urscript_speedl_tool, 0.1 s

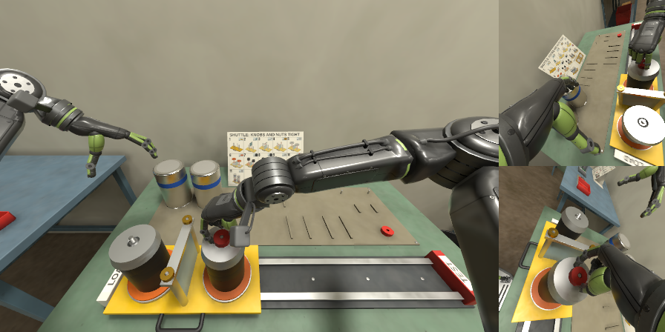R -68 373 240, -2 100 0, -94 -2 33, 14, tips -1 27 125, 31 66 126, 7 45 70, -10 42 62, -21 41 55. L -330 252 369, 15 97 -19, -77 -1 -64, 96, tips 15 24 116, 21 -118 116, 4 -119 118, -13 -119 114, -28 -116 94. Base. Head 0 34. Camera 622, 0 57 82, 100 0 0

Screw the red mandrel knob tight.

speedl(in_tool([0.000, 0.000, 0.000, 0.00, 0.00, 0.00]), a=5) # right
rq_move(247) # right
set_thumb([0.011, 0.000, -0.009]) # right
set_index([-0.026, 0.013, -0.006]) # right
set_middle([0.000, 0.000, 0.000]) # right
set_ring([0.000, 0.000, 0.000]) # right
set_little([0.000, 0.000, 0.000]) # right
speedl(in_tool([0.000, 0.000, 0.000, 0.00, 0.00, 0.00]), a=5) # left
rq_move(0) # left
set_thumb([0.000, 0.000, 0.000]) # left
set_index([0.000, 0.000, 0.000]) # left
set_middle([0.000, 0.000, 0.000]) # left
set_ring([0.000, 0.000, 0.000]) # left
set_little([0.000, 0.000, 0.000]) # left
set_base([0.000, 0.000, 0.00])
set_head([0.00, 0.00])
